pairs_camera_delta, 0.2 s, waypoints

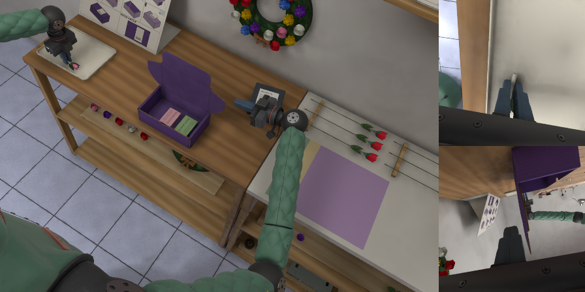R 66 -149 1292, -85 -35 40, -51 71 -48, 0. L -614 -348 1509, -10 51 85, 59 -66 46, 7. Base. Camera 1987, 10 -51 -85

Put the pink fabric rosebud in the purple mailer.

R: rotation rx=+0.1 ry=-0.1 rz=+0.1 grip=+4 | L: position x=+0 y=+1 z=-1 grip=+1 | base forward=+0 left=+0 turn_left=+0.0
